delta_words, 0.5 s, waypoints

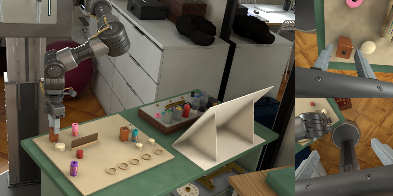R -385 416 1298, 0 100 0, -94 0 -34, 110. L -269 856 1319, 1 100 0, 53 0 -85, 46. Base. Camera 925, 6 46 89, 99 -12 0

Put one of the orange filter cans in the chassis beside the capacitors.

R right 0 L down 19 cw 1 B500500500
